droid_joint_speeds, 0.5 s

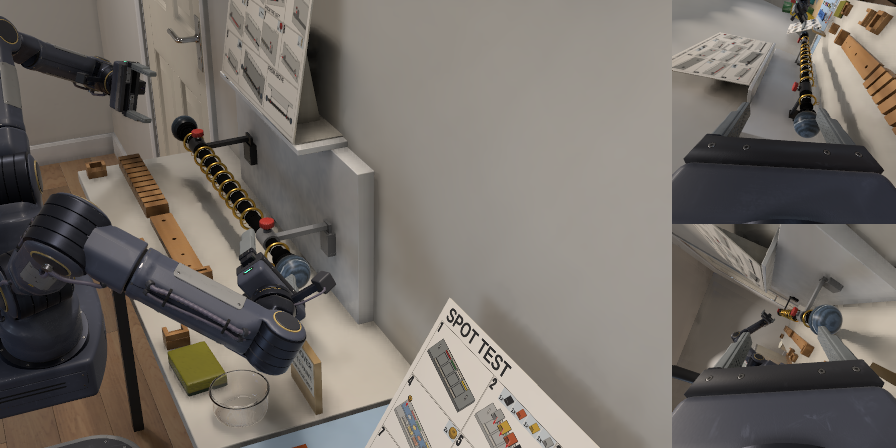R joints 74 33 35 80 46 103 117, 409 -395 213, 29 96 0, 54 -16 -83, 96. L joints 81 31 39 83 46 102 -15, 393 405 217, 35 -94 0, -23 -9 -97, 96. Torso joints 407. Base. Camera 32 -1609 954, 33 82 -47, 92 -38 -2

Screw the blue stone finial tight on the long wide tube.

[0.05, -0.07, -0.01, 0.08, 0.05, -0.02, -0.04, 0.12, 0.00, 0.00, 0.00, 0.00, 0.00, 0.00, 0.00, 0.13, 0.000, 0.000, 0.000, 0.000]
